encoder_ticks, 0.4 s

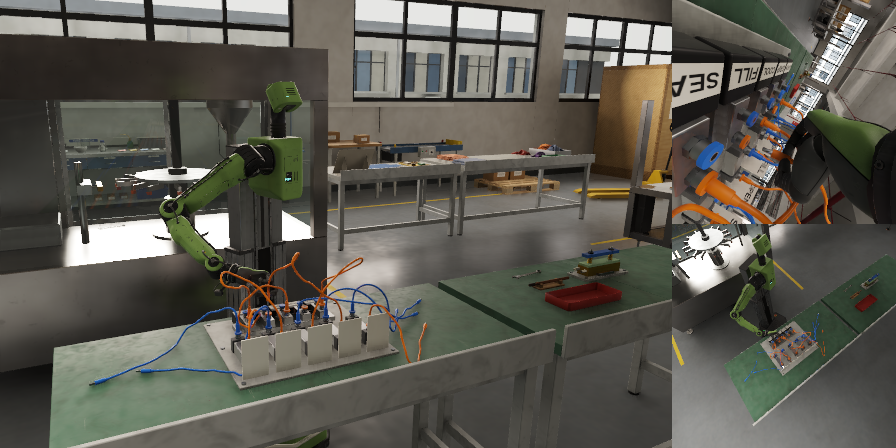R joints -31 57 97 24 -38, 449 -390 982, 96 -20 -22, 19 98 -6, 0, tips 18 37 105, 19 56 107, 7 45 63, -10 43 56. Torso joints 820. Base. Camera 1720 -1440 1629, -66 71 -24, 73 68 1
1695,2700,3148,2320,1619,0,18,37,105,19,56,107,7,45,63,-10,43,56,820,0,0,2048

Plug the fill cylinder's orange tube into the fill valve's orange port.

1714,2666,3147,2280,1618,0,22,62,87,26,30,85,7,45,63,-10,43,56,820,0,0,2048
